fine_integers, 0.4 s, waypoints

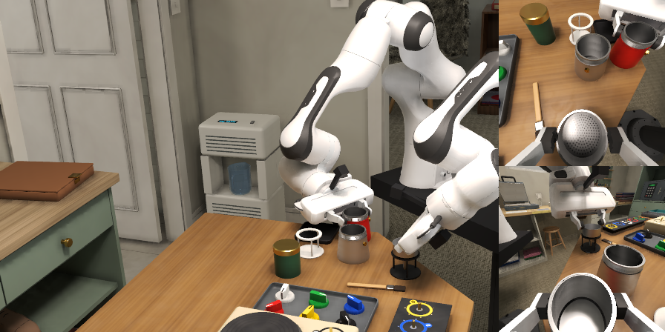R 574 -48 60, -5 98 -21, 100 5 0, 65. L 591 159 83, 33 -61 -72, -88 -47 0, 56. Camera 1516 1182 789, -44 -82 -35, -87 50 -7
57435,-4847,6017,-13175,-13864,-10675,6492,59103,15926,8348,22367,-13408,8962,5605

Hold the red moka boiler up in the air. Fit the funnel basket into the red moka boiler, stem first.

57428,-4847,6649,-13173,-13884,-10679,5488,59101,15925,9335,22368,-13399,8965,4577
